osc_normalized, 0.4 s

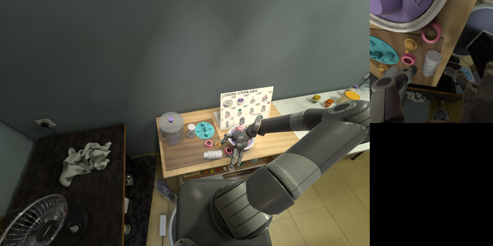R 449 -114 114, -5 46 -88, -96 -26 -8, 69, tips 0 -47 176, 30 125 157, 0 45 178, -30 124 157. Camera 12 157 1035, 57 1 -82, 1 -100 0

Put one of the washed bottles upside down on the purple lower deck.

[-0.052, 0.239, -0.136, 0.156, 0.146, -0.243, 0.08, 0.000, 0.000, 0.000, 0.000, 0.000, 0.000, 0.000, 0.000, 0.000, 0.000, 0.000, 0.000]
